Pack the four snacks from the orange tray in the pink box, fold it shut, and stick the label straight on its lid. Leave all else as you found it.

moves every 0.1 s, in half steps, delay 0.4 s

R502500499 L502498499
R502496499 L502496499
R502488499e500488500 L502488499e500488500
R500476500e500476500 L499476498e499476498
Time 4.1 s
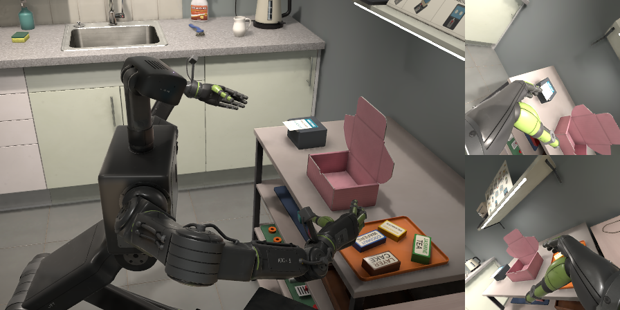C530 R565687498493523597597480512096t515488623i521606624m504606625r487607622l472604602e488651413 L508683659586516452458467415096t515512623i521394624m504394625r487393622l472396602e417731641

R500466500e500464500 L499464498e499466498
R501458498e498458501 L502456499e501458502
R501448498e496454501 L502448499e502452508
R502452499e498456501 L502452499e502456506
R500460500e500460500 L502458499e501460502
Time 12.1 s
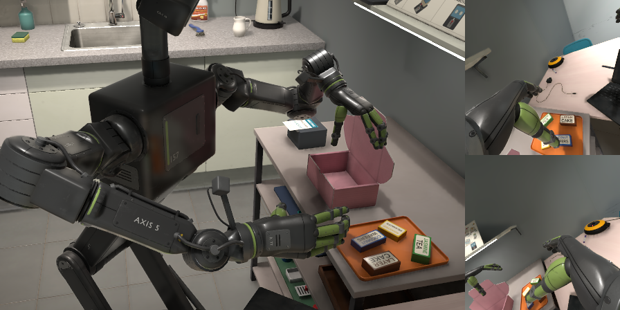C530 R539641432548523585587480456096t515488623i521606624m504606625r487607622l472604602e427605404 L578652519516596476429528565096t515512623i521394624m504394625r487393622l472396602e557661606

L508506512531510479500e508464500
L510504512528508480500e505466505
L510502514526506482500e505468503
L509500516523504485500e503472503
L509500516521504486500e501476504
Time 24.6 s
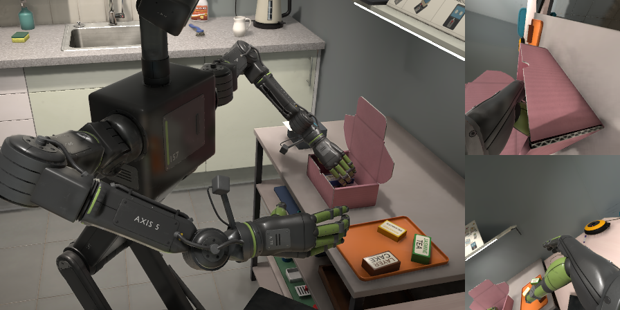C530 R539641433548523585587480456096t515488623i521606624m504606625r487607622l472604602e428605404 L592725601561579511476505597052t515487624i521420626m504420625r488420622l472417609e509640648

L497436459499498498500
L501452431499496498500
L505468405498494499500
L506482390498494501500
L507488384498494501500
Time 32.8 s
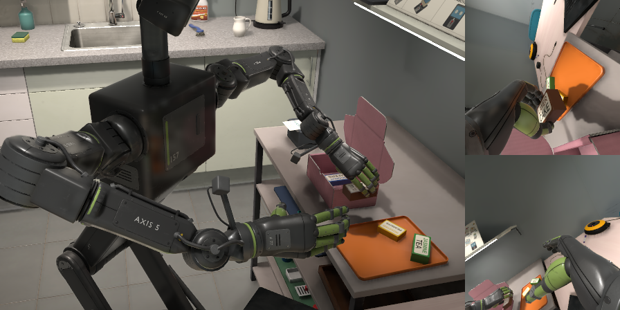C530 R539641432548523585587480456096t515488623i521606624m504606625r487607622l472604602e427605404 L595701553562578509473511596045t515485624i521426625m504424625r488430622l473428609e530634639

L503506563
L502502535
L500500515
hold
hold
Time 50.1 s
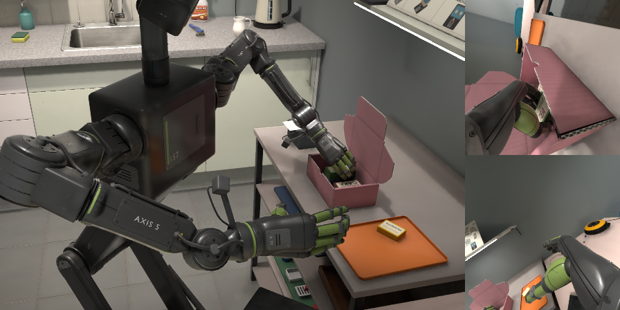C530 R539641432548523585587480456096t515488623i521606624m504606625r487607622l472604602e428605404 L593722601560579514477501597040t515483625i520428625m505427625r488431622l472432609e514631647

Lt500503500i500492500l501490500
Lt500501500i500496500r500494500l501492500
Lt500499500l500496500
hold
hold
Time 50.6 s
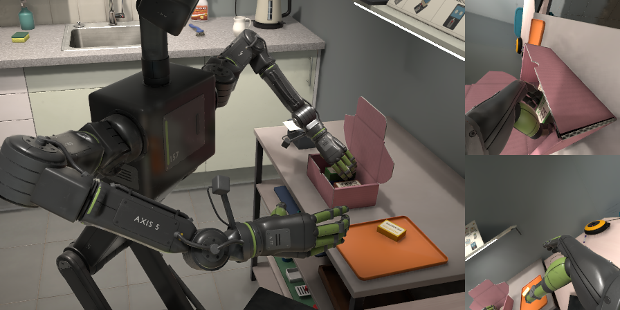C530 R539641432548523585587480456096t515488623i521606624m504606625r487607622l472604602e428605404 L593722601560579514477501597054t515489625i521419626m505420625r488419622l473420609e514631647

L498488499
L498470499
L494450502
L492434502
L491432521
L494442552
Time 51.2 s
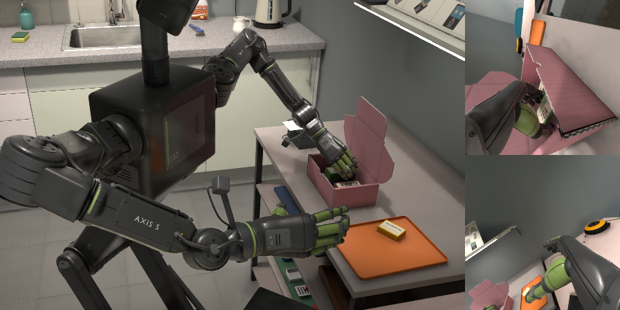C530 R539641433548523585587480456096t515488623i521606624m504606625r487607622l472604602e428605404 L593719601560579514477501597054t515488625i521419626m505419625r488418622l472417609e513629646

L499456584
L502470603
L503476615501500498500
L503476620
L502476618
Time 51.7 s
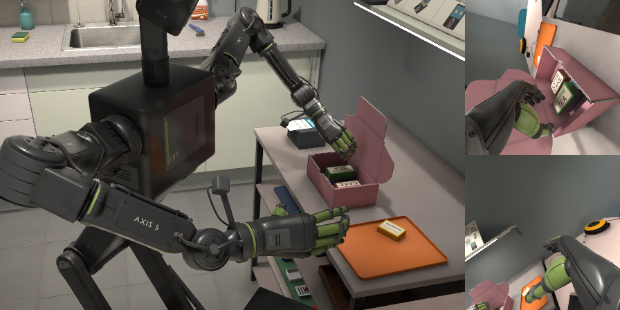C530 R539641432548523585587480456096t515488623i521606624m504606625r487607622l472604602e428605404 L592704614559579514477500597054t515488625i521419626m505419625r488418622l472417609e511610643

L501476616
L502478601
L501484579
L499490548
L499494519
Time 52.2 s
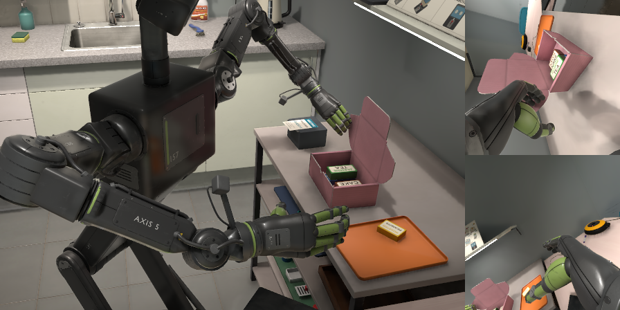C530 R539641433548523585587480456096t515488623i521606624m504606625r487607622l472604602e428605404 L592698644560579514477500597054t515488625i521419626m505419625r488418622l473416609e513606641

hold
hold
hold
hold
hold
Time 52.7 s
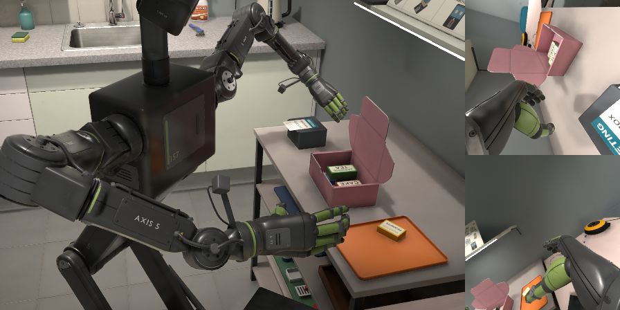C530 R539641433548523585587480456096t515488623i521606624m504606625r487607622l472604602e428605404 L592696656559579514477500597054t515488625i521419626m505419625r488418622l472416609e515608641

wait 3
R498496494499502498500
R497492488498504499500
R495488481495508497500
R492482473493512496500e478496504
R491478467491514496500e474494505
R489474461490516494500e471498506
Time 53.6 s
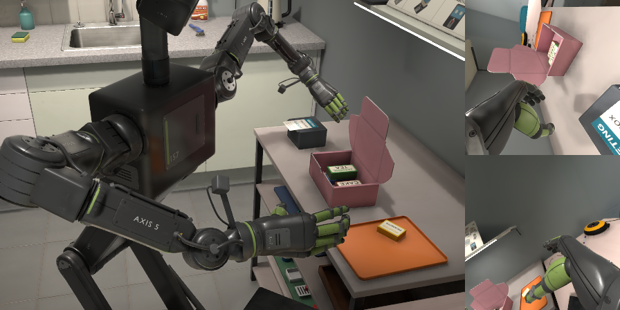C530 R539640432549523584587479455096t515488623i521606624m504606625r487607622l472604602e427605404 L593696655560579514477500597054t515488625i521419626m505419625r488418622l472416609e515608641

R486472456490520493500e464502506 L499498498
R483470453488522495500e458504508
R480466452488522495500e456508506
R475466449488524495500e454516507
R471468450488524495500e453516509
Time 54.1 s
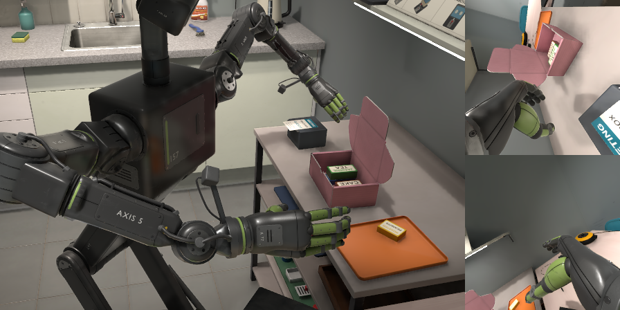C530 R537635422562528573578471445096t515488623i521606624m504606625r487607622l472604602e419604405 L593697655560579514477500597054t515488625i521419626m505419625r488418622l472416609e515608641

R470470452489522497500e453522509
R470472459489520499500e454528507
R469476465492518500500e456534506
R469480471494516500500e460540505
R471488477494512502500e468544505
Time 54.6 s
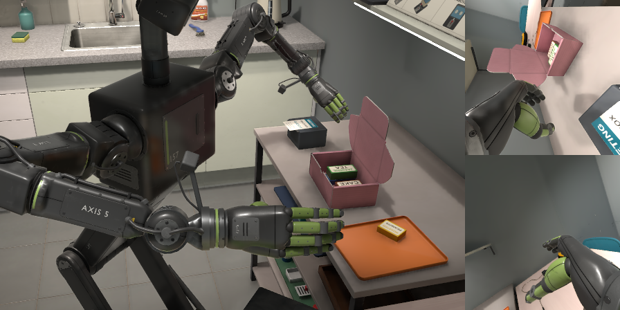C530 R531626408577532555563461433096t515488623i521606624m504606625r487607622l472604602e406608408 L593696655560579514477500597054t515488625i521419626m505419625r488418622l472416609e515608641

R473494485497508503500e469548502
R478502489501504504500e479548500
R485508500504498505500e489548497
R492516508505494505500e496548495
R498522515507490504500e502552491
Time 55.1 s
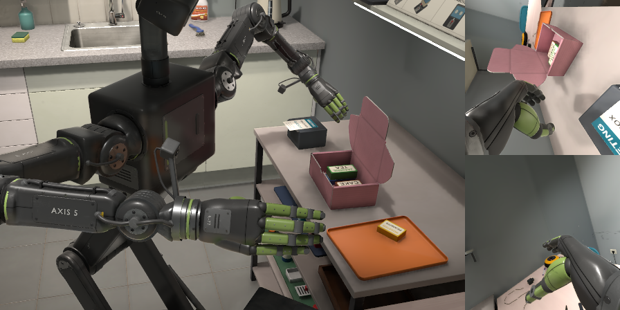C530 R524622401583536542554457428096t515488623i521606624m504606625r487607622l472604602e396620409 L592696655560579514477500597054t515488625i521419626m505419625r488418622l472416609e515608641

R507528517511488503500e511550489
R516536518515486502500e520550488
R522540519519484501500e525542487 Le502500499
R527536523519482501500e529534484
R530530533515482500500e535526484
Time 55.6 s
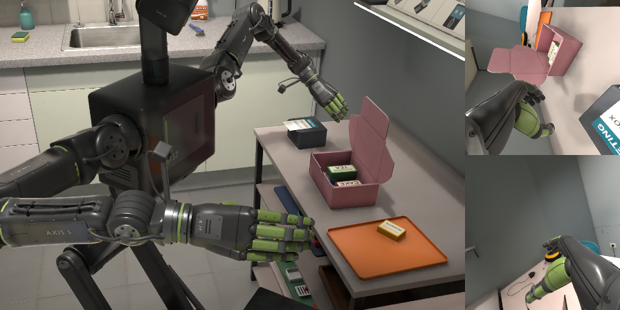C530 R522627404579536549560464429096t515488623i521606624m504606625r487607622l472604602e396633407 L592696655560579514477500597054t515488625i521419626m505419625r488418622l472416609e515608641

R532528539513480501500e535524486
R530522539511480501500e540522487
R528518542508482500500e536512488
R526516540508482500500e532506489
R523512539506482500500e537504490
